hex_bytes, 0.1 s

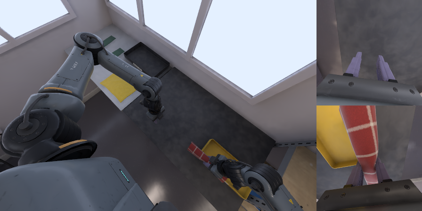R 283 699 -52, -12 98 12, -70 0 -71, 33. L -2 684 193, 13 98 -12, 70 0 71, 40. Base. Camera 796, 0 92 38, 100 0 0

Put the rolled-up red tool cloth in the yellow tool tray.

94D7AA7CB800800800C0980080080080080080091E800800800
